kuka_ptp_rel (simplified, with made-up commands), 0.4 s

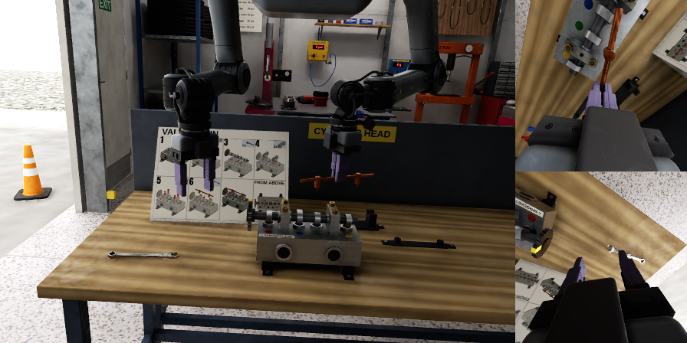R joints -21 -8 17 113 -56 -92 -3, 279 -248 203, 0 0 -100, 65 -76 0, 60. L joints -26 23 -36 122 -40 -88 14, 147 98 207, 0 0 -100, -92 -39 0, 7. Torso joints 697. Base. Camera 1116 -78 495, -96 -3 -28, -5 100 4

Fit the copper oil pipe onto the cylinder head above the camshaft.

R: PTP_REL {A1 -0.06, A2 0.02, A3 -0.03, A4 0.01, A5 0.00, A6 0.03, A7 0.04}
L: PTP_REL {A1 11.27, A2 -9.82, A3 -3.94, A4 -13.24, A5 -5.57, A6 -1.79, A7 -12.54}
L: GRIP(0.0)
